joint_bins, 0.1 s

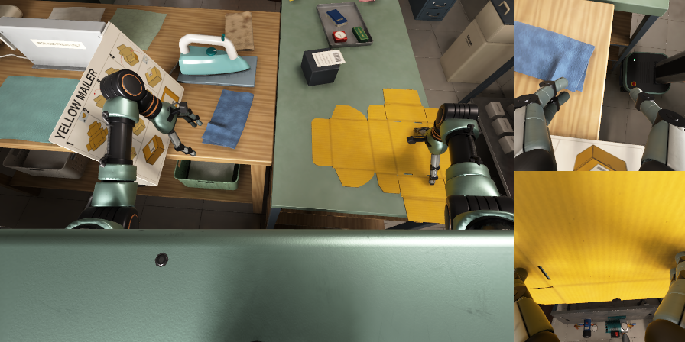R joints 22 33 56 15 -78 -11, 490 -591 849, 0 -29 -96, 100 -8 3, 126, tips 0 -103 125, 12 102 129, -12 102 129. L joints 17 12 93 42 -107 10, 497 199 957, 0 -47 -88, -100 0 0, 90, tips 0 54 145, 12 -53 147, -12 -53 147. Torso joints 826. Base. Head 0 66. Camera 111 3 1564, 41 0 -91, 0 -100 0

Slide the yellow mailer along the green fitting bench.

128 128 128 128 128 128 255 128 128 128 128 129 128 128 128 128 128 128 128 128 128 128 183 128 128 128 128 128 128 128 128 128 128 128 128 128 128 128
